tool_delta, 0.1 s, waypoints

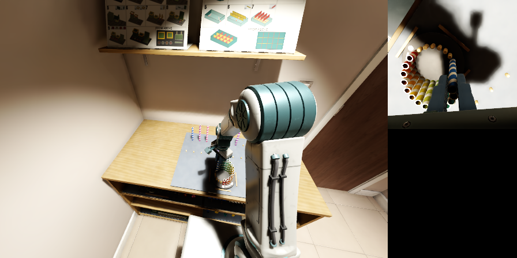R 140 613 425, 0 100 0, -59 0 81, 13. Base. Camera 1549, 0 66 75, 100 0 0

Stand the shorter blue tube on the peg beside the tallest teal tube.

R500500499500500500509 B500500500
